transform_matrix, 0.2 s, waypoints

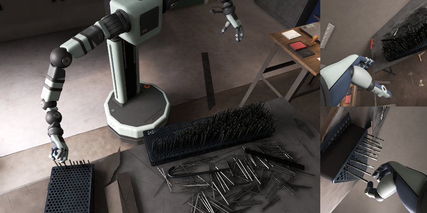R 318 -779 141, 31 -82 -49, 95 28 12, 8, tips 14 25 91, 15 54 91, 6 37 62, -8 34 55. L 504 220 409, 0 0 -100, -100 0 0, 81, tips 13 10 103, 18 -89 104, 3 -89 105, -11 -90 102. Base. Camera 987 -880 1161, -42 49 -76, 73 68 4
right matrix: -0.037 0.951 0.306 0.318 0.500 0.283 -0.818 -0.779 -0.865 0.123 -0.486 0.141; gripper: 0.008; thumb: 0.014 0.025 0.091; index: 0.015 0.054 0.091; middle: 0.006 0.037 0.062; ring: -0.008 0.034 0.055
left matrix: 0.000 -1.000 -0.002 0.504 -1.000 0.000 0.001 0.220 -0.001 0.002 -1.000 0.409; gripper: 0.081; thumb: 0.013 0.010 0.103; index: 0.018 -0.089 0.104; middle: 0.003 -0.089 0.105; ring: -0.011 -0.090 0.102
base: 0.000 0.000 0.000

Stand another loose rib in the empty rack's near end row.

right matrix: -0.037 0.951 0.306 0.317 0.500 0.283 -0.818 -0.779 -0.865 0.123 -0.486 0.148
left matrix: 0.000 -1.000 -0.001 0.504 -1.000 0.000 0.000 0.220 0.000 0.001 -1.000 0.409
